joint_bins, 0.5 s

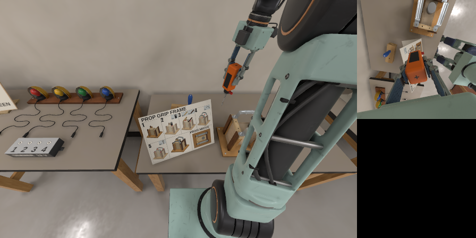R joints 7 14 -10 82 8 88 45, 474 -89 1204, -4 12 -99, -88 -47 -2, 41. Torso joints 369. Base. Head 0 50. Camera -3 135 1501, 64 0 -77, 0 -100 0

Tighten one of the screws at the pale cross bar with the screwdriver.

157 108 115 172 116 111 40 58 128 128 128 128 128 128
